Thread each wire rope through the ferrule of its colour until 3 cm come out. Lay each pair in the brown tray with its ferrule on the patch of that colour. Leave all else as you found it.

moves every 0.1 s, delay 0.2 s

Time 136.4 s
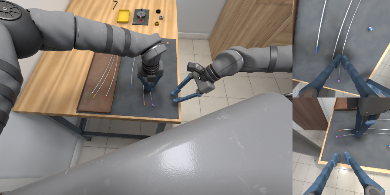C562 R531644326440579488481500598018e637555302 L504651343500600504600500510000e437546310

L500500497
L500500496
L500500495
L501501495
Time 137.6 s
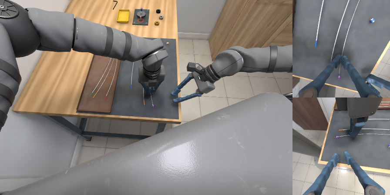C562 R531644326440579488481500598018e637555302 L505651337500600504600500510000e437545310

L503500488501500501500
L502500492
L501500495
hold
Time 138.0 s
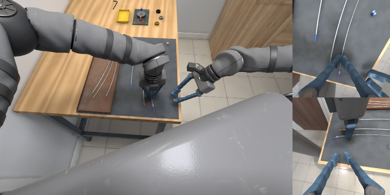C562 R531644326440579488481500598018e637555302 L506651333500600505599500510000e437544310

hold
hold
hold
hold
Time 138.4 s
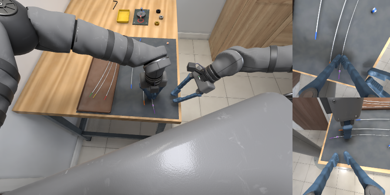C562 R531644326440579488481500598018e637555302 L506651332499600505600500510000e437544310

hold
hold
hold
hold
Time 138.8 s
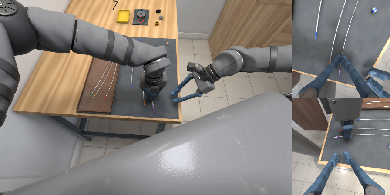C562 R531644326440579488481500598018e637555302 L506651332499600505600500510000e437544310

hold
hold
hold
hold
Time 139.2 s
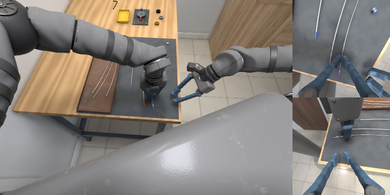C562 R531644326440579488481500598018e637555302 L506651332499600505600500510000e437544310

hold
hold
R500500502 L500496500495500499500
R500500504 L500490500491500499500
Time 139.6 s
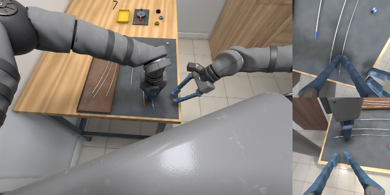C562 R531644326440579488481500598018e637555302 L506651332499600505600500510000e437544310

R499499507500499500500 L500477502488500499500
R498499509500498500500 L500465505489500499500
R498500511500497500500 L499453511492500499500
R498500512499495500500 L499446516
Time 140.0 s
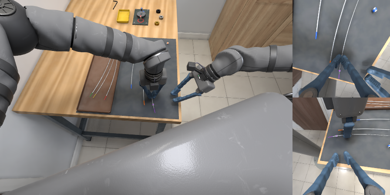C562 R531644328440579488481500598018e637555302 L506647332500600497600500510000e436543310

R498500514499494501500 L498441519
R498499515499493501500 L498439521
R498499515500493501500 L498439521
R497499515500493501500 L498440521
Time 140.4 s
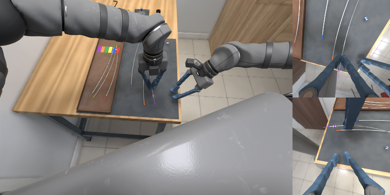C562 R530644332440578484475501597018e635559305 L506628337501600492600500510000e435533309

R497500515500493501500 L499447518
R498500516500493500500 L499456515500499500500
R497499516499493500500 L498471510499492500500
R498499516499492500500 L497485507500484500500
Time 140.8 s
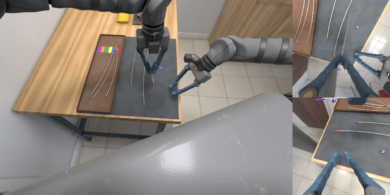C562 R529644336441578480468500595018e633563308 L505613343501600492599500510000e436524307

R497500516499492501500 L495494505500478500500
R498500516500493501500 L493499504500474500500
R498500515500493501500 L490500505500473500500
R498499516500493500500 L487501506500473500500
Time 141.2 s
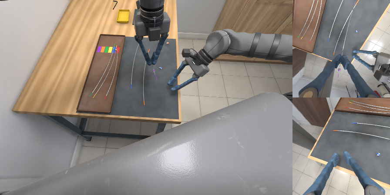C562 R529644342442577474460501591018e630567312 L504607345503600492596500529000e435522306

R497499516500493500500 L484501508500473500500
R497499515499493500500 L482500509500473500500
R497500515500493501500 L480500510500473500500
R498500515499493501500 L478500511500473500500
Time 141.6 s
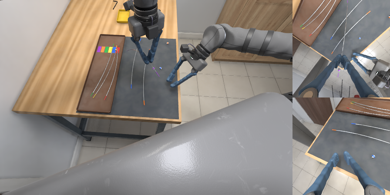C562 R528644347444577469453501588018e626570315 L500607348505600493583500556000e430522306

R498500516500493501500 L476501513500473500500
R497500516500492500500 L474501513500473500500
R498500516500492500500 L472500514500472500500
R497499516500492500500 L471500514500472500500
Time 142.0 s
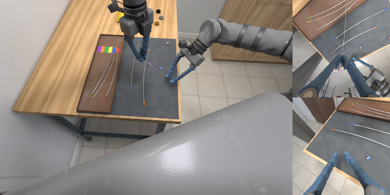C562 R527644351446576464446501584018e622573320 L493608351507600495564500577000e424523305

R498499516499493501500 L469500515500473500500
R498499516499493501500 L468501516500473500500
R498500516500493501500 L467501517500473500500
R498500515500493500500 L467500517500473500500
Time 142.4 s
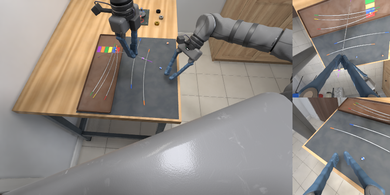C562 R526643356448575460439501580018e617575324 L483608356508600497538500592000e418523303

R497499515500493500500 L466500517500473500500
R497499515500493500500 L466500517500473500500
R497499516500492501500 L465501517500473501500
R498500516499492501500 L465501517500473501500
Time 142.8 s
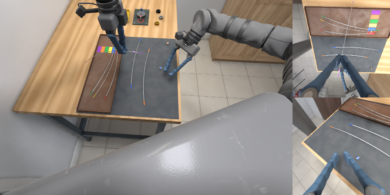C562 R526643361451575456434501575018e611576329 L473608361509600499510500600000e412524302

R498499516499492501500 L466501517500473501500
R498500516499493500500 L466500517501472500500
R498500516500493500500 L467500517501473500500
R498499516500493500500 L467500517501473500500
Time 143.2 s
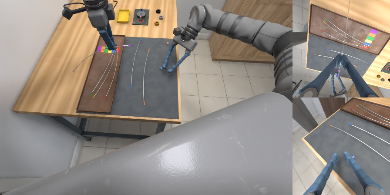C562 R525643366454574451428501570018e605577333 L463608366508600501484500599000e408524300

R497500516500493500500 L467501516500473500500
R497499516500493501500 L469501515500473500500
R497500515500493501500 L470501515500472500500
R498499516500493501500 L471500515500472500500
